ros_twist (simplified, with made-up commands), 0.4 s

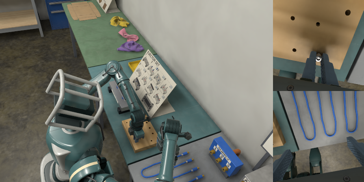R 384 -251 247, 0 0 -100, 0 -100 0, 110. L 352 -7 56, 0 0 -100, -1 -100 0, 11. Base. Camera 15 -673 1140, 32 66 -68, 92 -39 5

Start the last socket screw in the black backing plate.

right_twist: {linear: {x: 0.000, y: 0.000, z: 0.000}, angular: {x: 0.00, y: 0.00, z: 0.00}}
right_gripper: {position: 0.110}
left_twist: {linear: {x: 0.003, y: 0.070, z: 0.109}, angular: {x: 0.00, y: 0.00, z: 0.23}}
left_gripper: {position: 0.000}
cmd_vel: {linear: {x: 0.000, y: 0.000}, angular: {z: 0.000}}
